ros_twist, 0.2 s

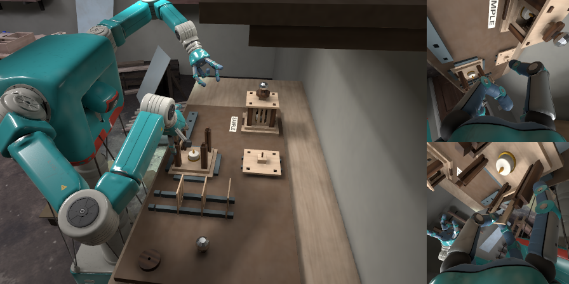R 374 -79 172, 7 68 -73, -99 10 0, 0, tips 0 -6 122, 75 0 121, 0 6 123, -75 0 121. L 471 191 218, 46 -52 -72, 75 66 0, 54, tips 0 33 124, -17 0 79, 0 -33 124, -94 0 111. Camera 519 -827 671, -3 81 -59, 100 3 -1

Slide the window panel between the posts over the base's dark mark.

right_twist: {linear: {x: -0.001, y: 0.000, z: -0.104}, angular: {x: 0.00, y: 0.00, z: 0.00}}
right_gripper: {position: 0.000}
right_thumb: {thumb_x: 0.000, thumb_y: 0.000, thumb_z: 0.000}
right_index: {index_x: 0.000, index_y: 0.000, index_z: 0.000}
right_middle: {middle_x: 0.000, middle_y: 0.000, middle_z: 0.000}
right_ring: {ring_x: 0.000, ring_y: 0.000, ring_z: 0.000}
left_twist: {linear: {x: 0.000, y: 0.000, z: 0.000}, angular: {x: 0.00, y: 0.00, z: 0.00}}
left_gripper: {position: 0.053}
left_thumb: {thumb_x: 0.000, thumb_y: 0.000, thumb_z: 0.000}
left_index: {index_x: 0.000, index_y: 0.000, index_z: 0.000}
left_middle: {middle_x: 0.000, middle_y: 0.000, middle_z: 0.000}
left_ring: {ring_x: 0.000, ring_y: 0.000, ring_z: 0.000}
